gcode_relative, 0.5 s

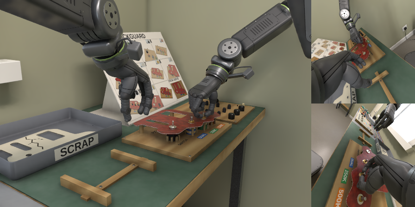R 446 -78 30, 1 5 -100, 1 100 5, 3, tips 14 27 90, 15 50 91, 6 36 59, -8 34 53, -18 33 47. L 383 178 108, 0 0 -100, -38 92 0, 40, tips 13 -13 104, 20 -66 105, 6 -65 105, -8 -34 56, -18 -33 50. Base. Camera -68 461 273, 78 -57 -26, -59 -81 1

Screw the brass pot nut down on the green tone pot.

T1 G91 G1 X-0.6 Y1.5 Z0.0 A0.0 B0.0 C44.6 S8.2
T1 M100 (thumb) -0.1 -3.9 1.1
T1 M100 (index) -1.3 5.3 0.6
T1 M100 (little) -0.1 0.1 1.4
T2 G91 G1 X0.3 Y0.0 Z-0.1 A0.0 B0.0 C0.0 S39.4
